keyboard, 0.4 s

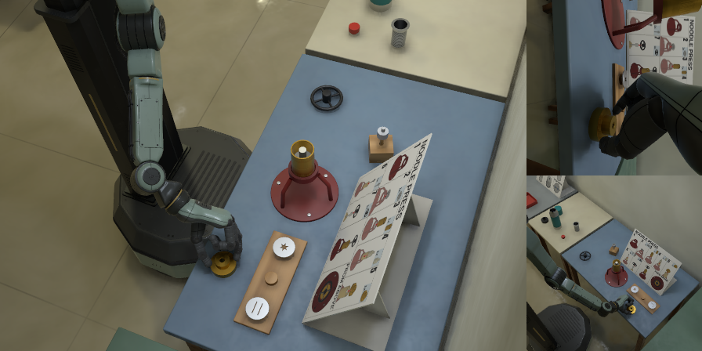R -209 1352 652, 13 73 -67, 98 0 19, 31, tips 20 22 149, 20 91 150, 8 52 89, -13 48 79. Base. Camera 1388, -7 84 54, 100 8 0

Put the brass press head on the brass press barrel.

> d1 f1 s2 x16 thumb 0 12 0 index 2 -11 0
